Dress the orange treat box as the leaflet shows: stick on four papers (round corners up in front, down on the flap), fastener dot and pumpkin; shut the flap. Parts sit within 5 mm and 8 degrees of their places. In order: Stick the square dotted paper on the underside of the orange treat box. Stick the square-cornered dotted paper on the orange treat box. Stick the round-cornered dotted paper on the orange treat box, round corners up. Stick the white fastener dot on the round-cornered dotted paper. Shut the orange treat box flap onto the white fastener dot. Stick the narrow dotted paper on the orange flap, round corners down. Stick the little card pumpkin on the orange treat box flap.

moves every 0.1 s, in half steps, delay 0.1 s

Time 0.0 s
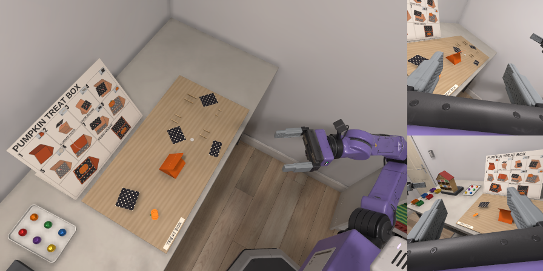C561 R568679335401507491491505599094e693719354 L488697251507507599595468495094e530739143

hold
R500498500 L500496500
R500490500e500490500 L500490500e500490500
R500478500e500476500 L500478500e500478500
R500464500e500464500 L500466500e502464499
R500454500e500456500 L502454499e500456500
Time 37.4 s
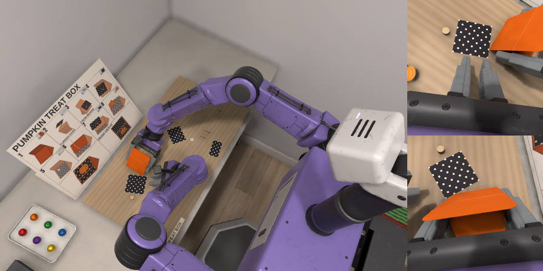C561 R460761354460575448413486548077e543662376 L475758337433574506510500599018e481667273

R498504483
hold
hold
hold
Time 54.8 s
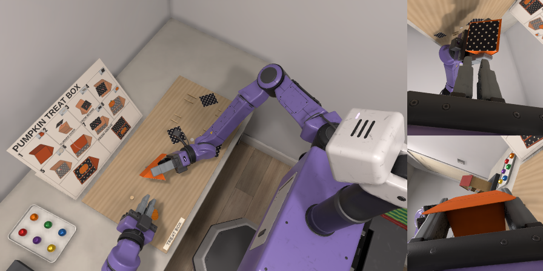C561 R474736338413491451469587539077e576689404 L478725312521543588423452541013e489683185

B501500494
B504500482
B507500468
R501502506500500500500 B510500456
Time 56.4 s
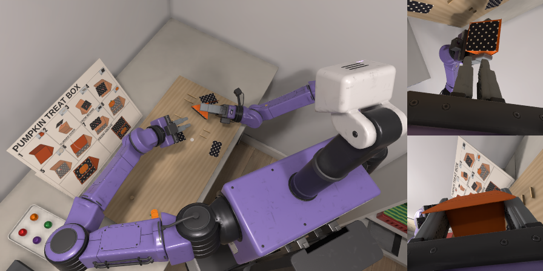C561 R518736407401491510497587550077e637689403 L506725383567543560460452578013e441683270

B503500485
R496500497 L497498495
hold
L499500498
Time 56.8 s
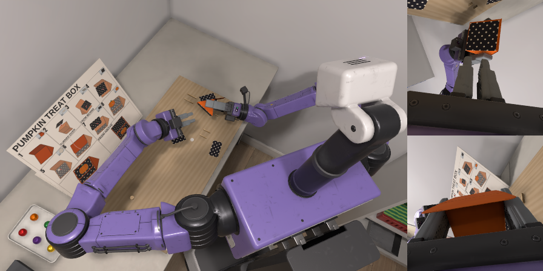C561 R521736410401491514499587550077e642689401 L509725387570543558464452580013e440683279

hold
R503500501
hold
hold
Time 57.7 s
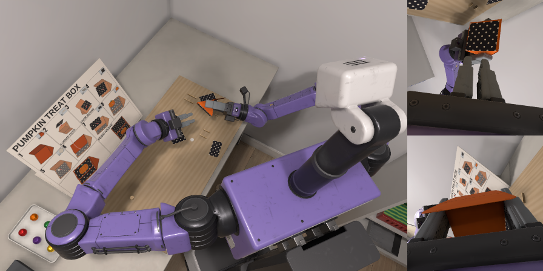C561 R521736409401491514499587550077e642689401 L508725387570543558463452580013e440683279

L500442500
L500424500
L502426499
L502450499
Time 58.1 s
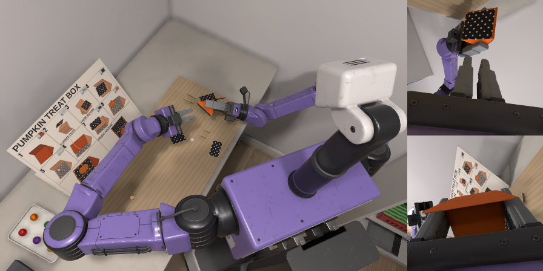C561 R521736409401491514499587550077e642689401 L508717387570543558463452580013e440680278

hold
hold
hold
hold
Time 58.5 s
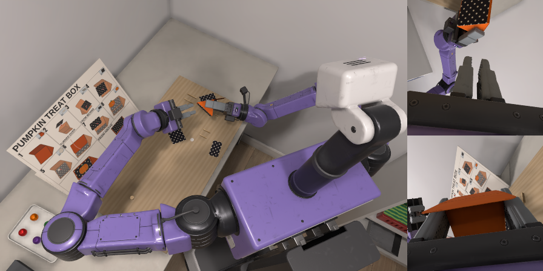C561 R521736409401491514499587550077e642689401 L509710386570543558463452580013e440679277

L501500502501500502500
L504504507504500505500
L505506515510502511500
L508510525517504516500
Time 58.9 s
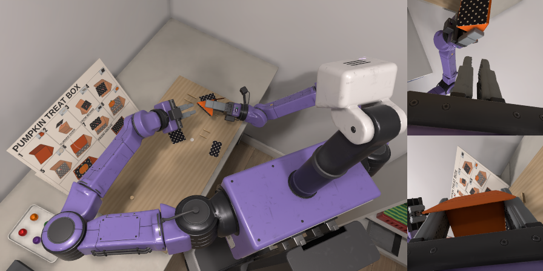C561 R521736409401491514499587550077e642689401 L509711387569543558464451579013e440679277

L511510532522504523500e497490535
L515514540527506529500e496482542
L517512543533508535500e499480547
L518512547538512542500e499476554
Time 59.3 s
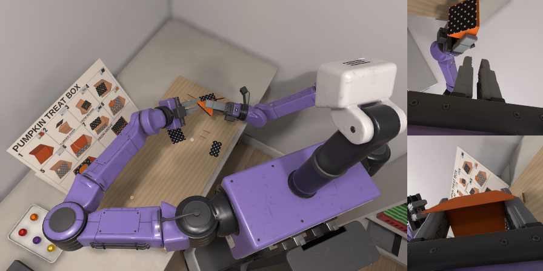C561 R521736409401491514499587550077e642689401 L511713393565544562474436573013e439678284

Re498496501 L518510547543516548500e504462558
L517508545549520554500e506446557
L512504543551524560500e513438558
L507500537555530562500e516428550
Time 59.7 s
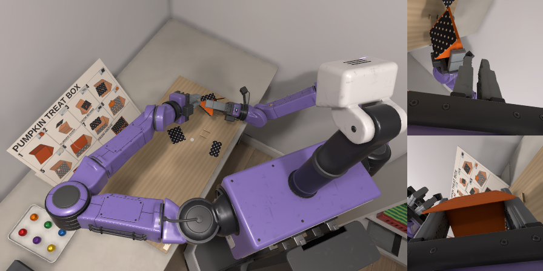C561 R521736409401491514499587550077e642689401 L514715402558545568503415553013e440671294

L496500529554534565500e524416544
L483498519552538570500e530404534
L467498509548540572500e536400523
L451498499544542572500e541400511
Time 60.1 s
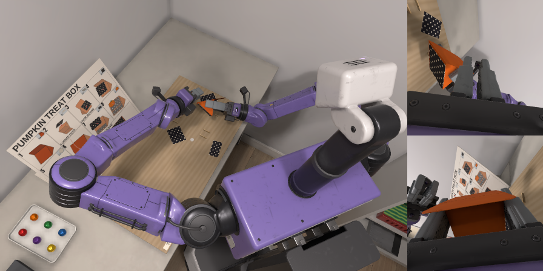C561 R521736409401491514499587550077e642689401 L514715407554544571549414516013e444656303

L435498489538542573500
L420494481531540572500
L406488477523536569500
L398484469515532564500e553418476
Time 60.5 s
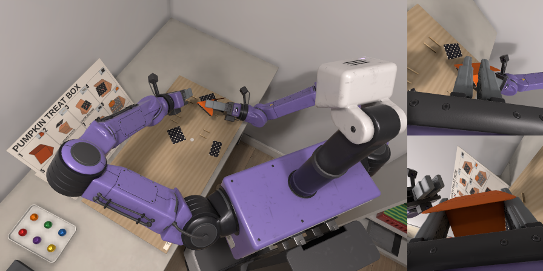C561 R521736409401491514499587550077e642689401 L503714406551551569582447478013e452638303

L398482465510526557500e550430471
L402480463505522551500e545442469
L412478465501516544500
L427480469499512534500
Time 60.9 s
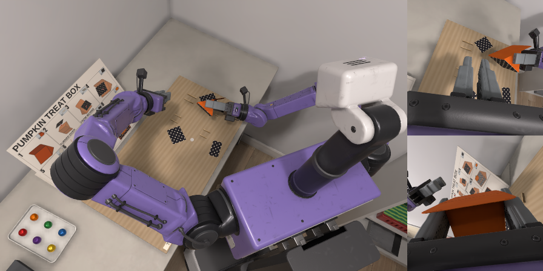C561 R521736409401491514499587550077e642689401 L484711400542563565590484459013e461624298

L447484474498508523500
L470492484498504514500
L488498495
hold
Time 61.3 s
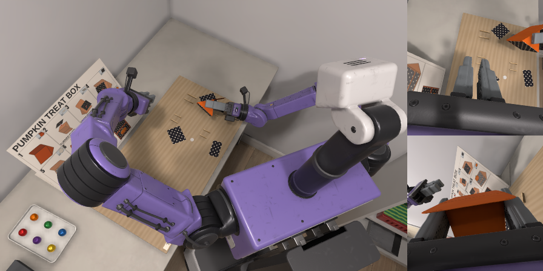C561 R521736409401491514499587550077e642689401 L472707394534570563588499453013e466618294

L501500502
hold
hold
hold
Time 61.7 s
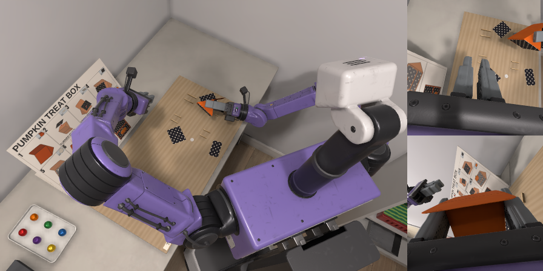C561 R521736409401491514499587550077e642689401 L472707394533571562588500453013e467618294

Re484476508
R499500498e459452516
Re440438518
Re429436514
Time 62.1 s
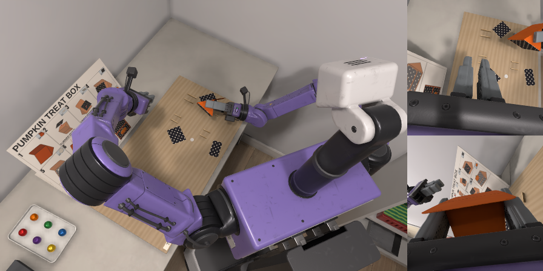C561 R521736409401491514499587550077e639685402 L472707394533571562588500453013e467618294

Re425436510
Re419438502
Re413442496
Re410448488
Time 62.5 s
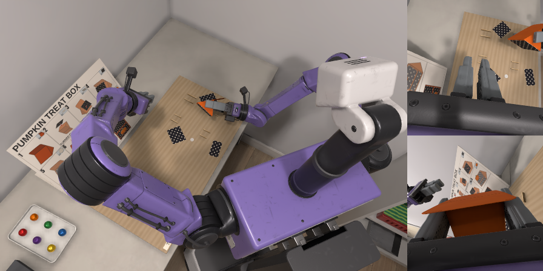C561 R521736409401491514499586550077e625673404 L472707394533571562588500453013e467618294

Re434460488
hold
hold
hold
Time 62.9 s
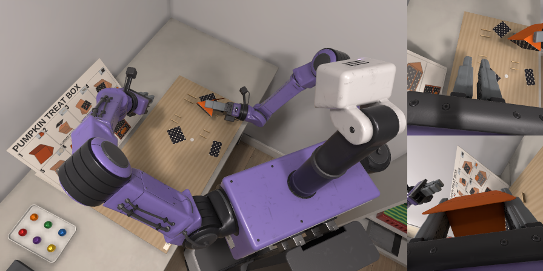C561 R521736409401491514500586550077e613665402 L472708394533571562588500453013e467618294

R502478499
R500454500e506460495
R500428500e513436489
R499414498e517426485 L499500498
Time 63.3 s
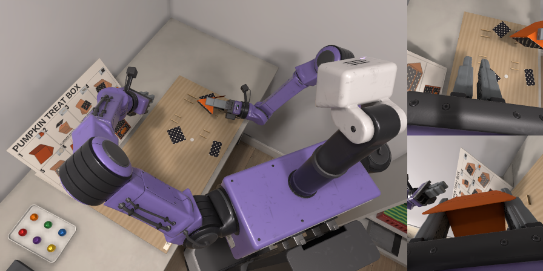C561 R521731410401491514500586550077e613662402 L472707395533571562588500453013e467618294

R499406498e523422480
R499406498e526424476
R500418500e524434475
R500432500e518448478
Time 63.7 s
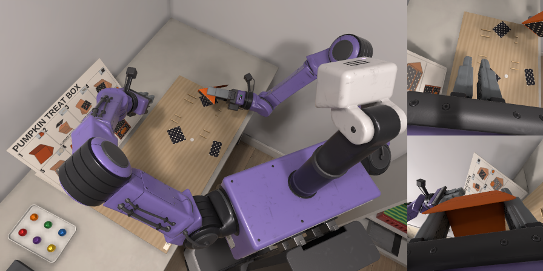C561 R521714409401492514500586550077e617647399 L472708394533571562588500453013e467618294

R500460500
R500482500
hold
hold
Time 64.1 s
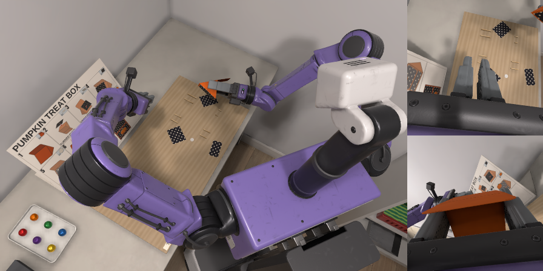C561 R521706409401491514500586550077e620640396 L472708394533571562588500453013e467618294

hold
hold
R502500499500498500500
R504498498503494496500
R510496497506490490500e511482490
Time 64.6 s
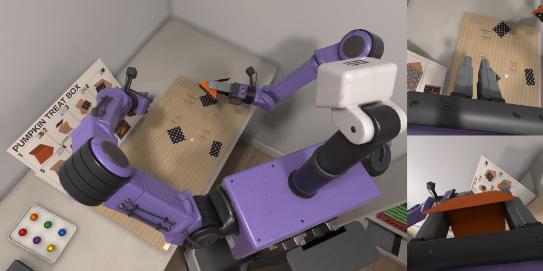C561 R521706409401491513499586550077e620640396 L472708394533571562588500453013e467618294

R515494495511486486500e517472485
R523494493513480480500e524466481
R531496496519476475500e526462476
R542502500525476470500e531458472
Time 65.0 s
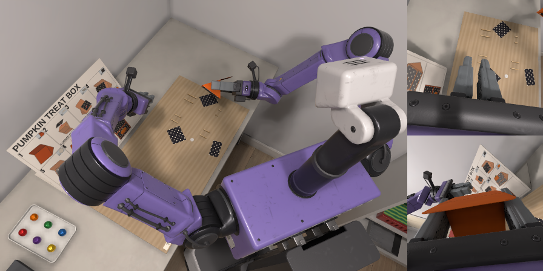C561 R525706408400501503502583556077e623636393 L472707394533571562588500453013e467618294

R554508505532476465500e533456466
R566512512537476462500e537456462
R578516524543480457500e544456458
R589518537549484454500e552460457
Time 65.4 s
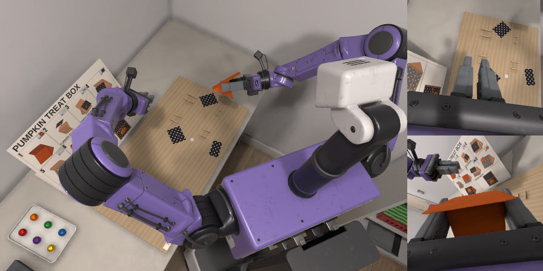C561 R535707410403524490509567573077e629628387 L472708394533571562588500453013e467618294

R598516550551490455500e557466457
R602514559550496456500e559474458
R601508566547500459500e558480459
R597502566542504464500e552484461
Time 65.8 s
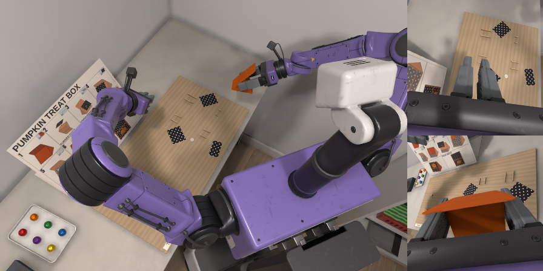C561 R554710419415553498520536591077e640622380 L472707394533571562588500453013e467618294

R590498565536506469500e545488465
R583492560529508473500e536490469
R574490555523508478500e527492473
R560488546518506482500e518494478
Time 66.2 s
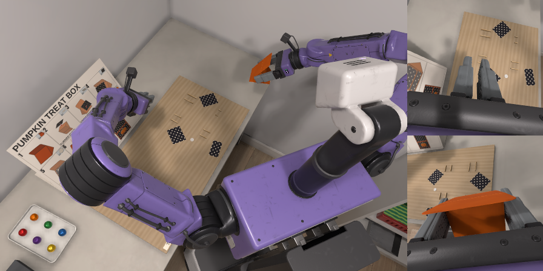C561 R571709431427567514528510596077e650619373 L472707394533571562588500453013e467618294

R544490536514504487500e513496485
R527492523509504491500
hold
R504500503
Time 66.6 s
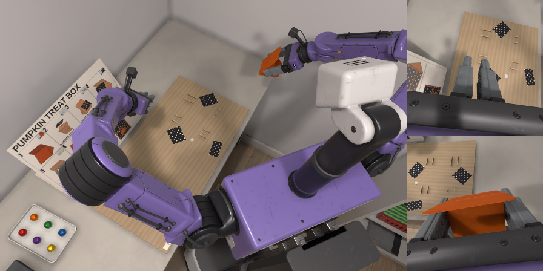C561 R578708437433571522531500595077e653618370 L472707394533571562588500453013e467618294

hold
hold
R487512495503508501500 L516516514500508500505
R472526489504518500500 L532536529499518503500
R458542483506528499500 L549556545499528503500
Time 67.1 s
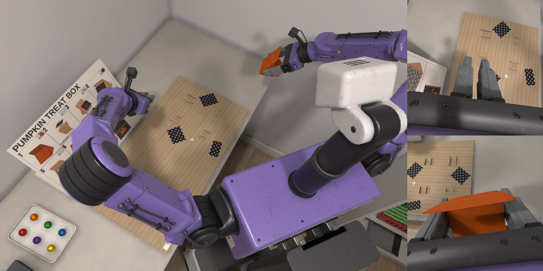C561 R578708437433571523532499595077e653618370 L473708395534571562588500452015e466618295

R448552481508534498500 L557566557498532501500
R445556478511538499500 L563572561498536501500
R448556476511540499500 L566574562499536503500
R451554477511540499500e486568571 L567574561499536503500
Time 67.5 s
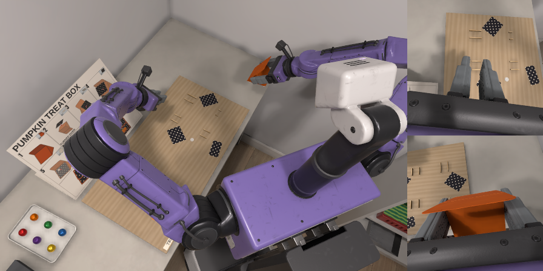C561 R569717434440570540551494586077e654624376 L483720405545572553576500436018e463627311

R451554477511540499500 L566574559499536503500
R447554477511540499500 L564574558500536500500
R443554474511540499500 L562574559500536500500
R443554474512538501500 L562574559499536503500
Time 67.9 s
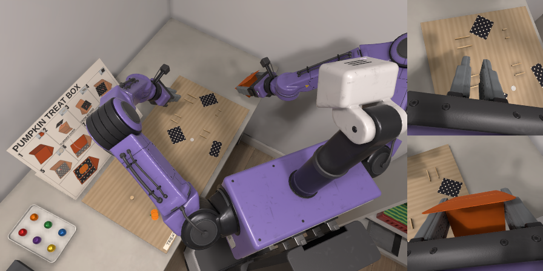C561 R560728430455567559572488569077e646635389 L495734416555573540559500419018e466640330

R446554471513538500500 L563572556499534503500
R448556472511538499500 L564570544501526502500
R450556471511540499500 L560568533500516500500
R448554472511540499500 L550558520
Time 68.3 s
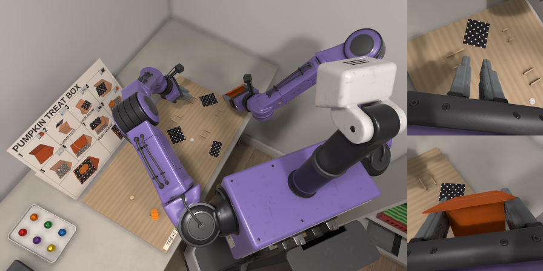C561 R549739425472562573586483548077e619641396 L507748426561574527540500408018e474656345

R450554471511538499500 L539546512
R456556479508530498500 L523526507
R469556491505520497500
R480550505502510499500
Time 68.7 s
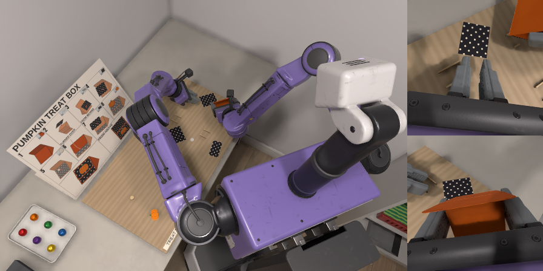C561 R540749420491557581595480524077e595653394 L514757429562574525537499407018e479665350

R490542512e479534497
R498526510 L502500499
R500510504
hold
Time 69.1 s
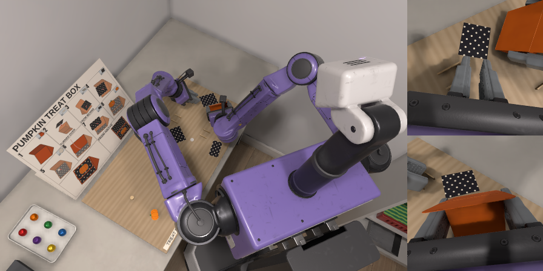C561 R537757421496557582596480519077e589660393 L515757430562574525537500407018e479665350

hold
hold
R496508502
R493516504499500498500
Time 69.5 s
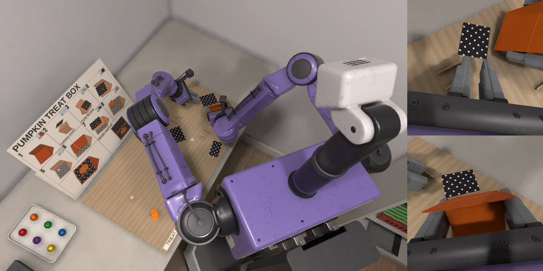C561 R537757421495557582596480520077e589660393 L515757429562574525537500407018e479665350

R494518505
R495514504
R497508504
hold
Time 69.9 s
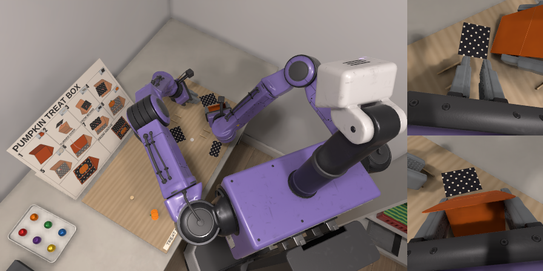C561 R536760422496557582596479519077e588663393 L515757429562574525537500407018e479664350

hold
R500502500497500499500
hold
hold
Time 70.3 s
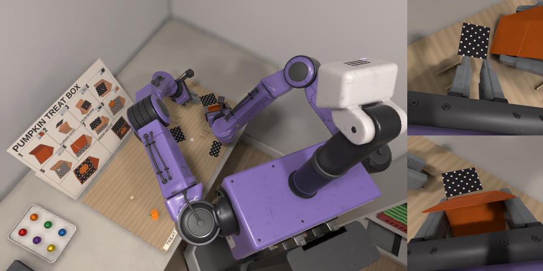C561 R536760423496557582596479519077e588663393 L515757429562574525537500407018e479665350

R500504504
R500504509
R499504512
R499504512
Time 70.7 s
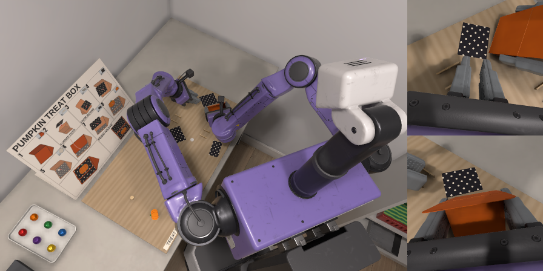C561 R536760423495557582596480520077e589663393 L515757429562574525537500407018e479665350

R498504510
R498504510
R498502510
R498500510
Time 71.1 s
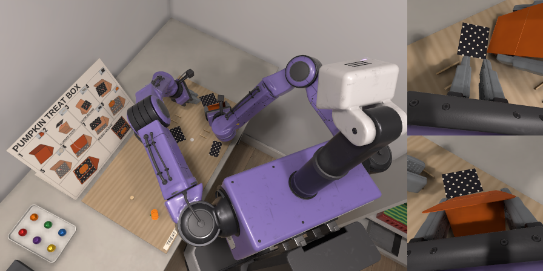C561 R536760423495558582596479520077e589664393 L515757429562574525537500407018e479665350

R498498510
R498494510
R500492509
R500490509
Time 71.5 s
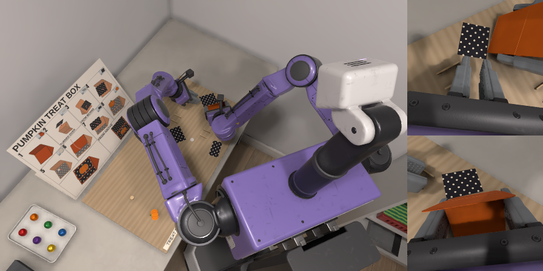C561 R536760424496558581596479521077e589663393 L515757429562574525537500407018e479665350

R499490507
R499492507
R499494507
hold
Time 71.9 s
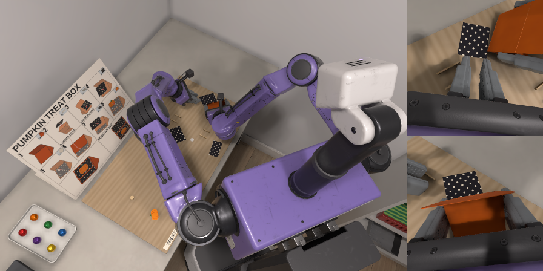C561 R536759424495558581596479520077e590662394 L515757429562574525537500407018e479664350

hold
hold
R499500507503502501500
R500498509504500503500
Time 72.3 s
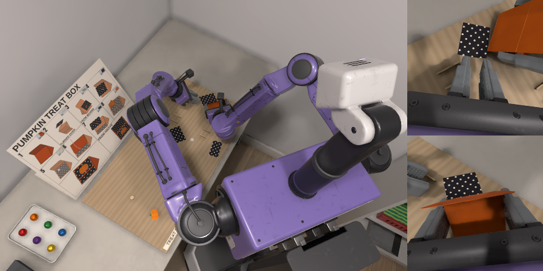C561 R536758424495558581596479520077e590662394 L515757429562574525537500407018e479664350

R501498511504500505500
R501498511504502507500
R501500511504502507500
R501502511503504510500
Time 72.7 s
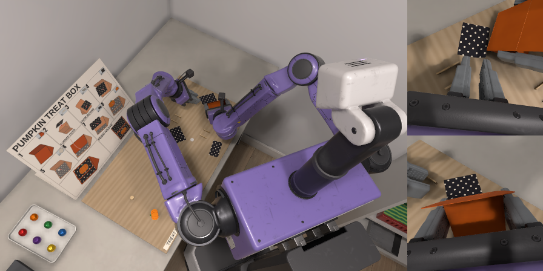C561 R536758425493557582596481521077e591662394 L515757429562574525537500407018e479665350

R500504513502502513500
R499506516500502513500
R498508519501502511500
R497512517499502507500
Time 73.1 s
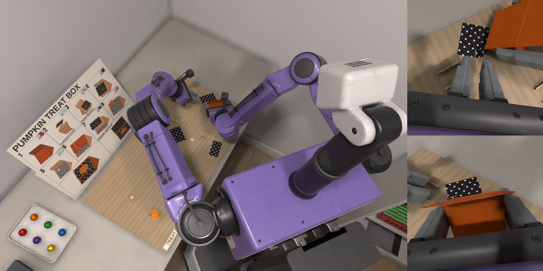C561 R536757426489555583597489520077e592662395 L515757429562574525537500407018e479664350

hold
R501508506
hold
hold
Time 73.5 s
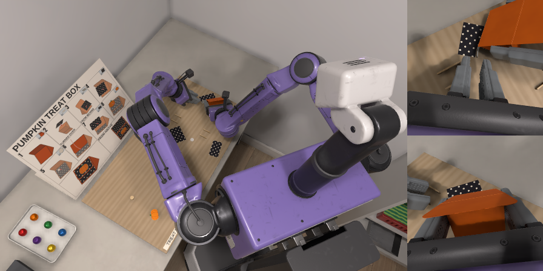C561 R535758428488554583598493519077e593663396 L515757429562574525537500407018e479665350

L510510502
L518524505
L526532507
L528532511
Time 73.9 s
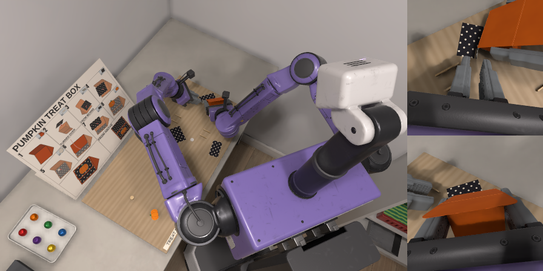C561 R535758428488554583598493519077e593663396 L516759429562574525537500407018e480666350

L525526510
R505504497496502497500 L520518508
R510496484489502496500 L512508505
R517486467481502498500
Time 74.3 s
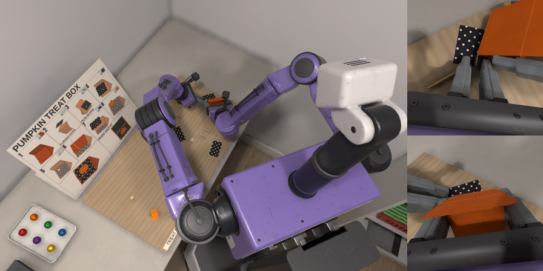C561 R535758428487554583598494519077e593663396 L521764431562574525537500407018e483671352

R527478445484502499500 L505502502
R530476430 L509502500
R522482445 L513500498
L510500497
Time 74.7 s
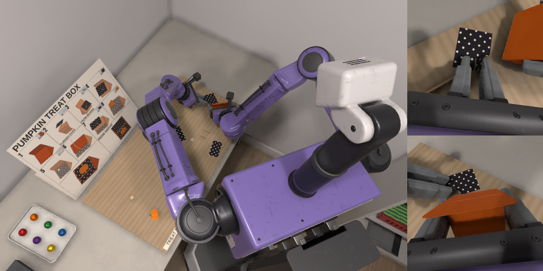C561 R539755419489562578598494519077e597658396 L522765432562574525537500407018e484671353

L506500499
hold
hold
L502500499501500502482
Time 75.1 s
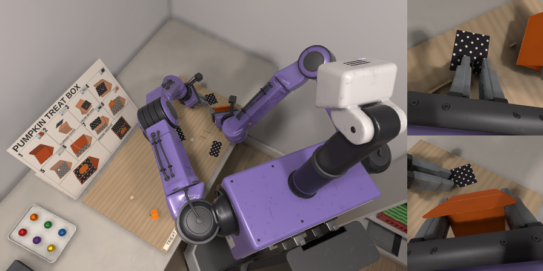C561 R540754416489561578598494518077e597657396 L524765432562574525537500407018e485671353

hold
L500500500
hold
hold
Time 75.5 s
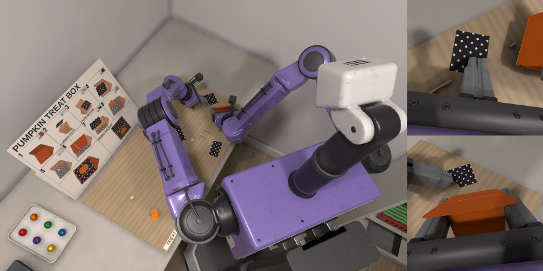C561 R540754416489561578598494518077e597657396 L524765431562575525537500407000e485670353

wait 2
L503500501496500511500
L503498501491500522500
L505496502486500531500
R502500499 L506496504486500536500
